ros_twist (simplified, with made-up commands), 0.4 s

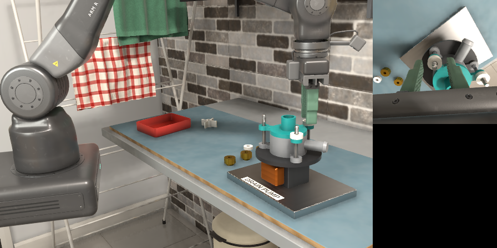R 623 -172 160, 0 0 -100, -23 -97 0, 38. Camera 257 -953 408, 13 95 -29, 99 -16 -6

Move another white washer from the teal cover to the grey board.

twist: {linear: {x: 0.000, y: 0.001, z: -0.011}, angular: {x: 0.00, y: 0.00, z: 0.00}}
gripper: {position: 0.000}
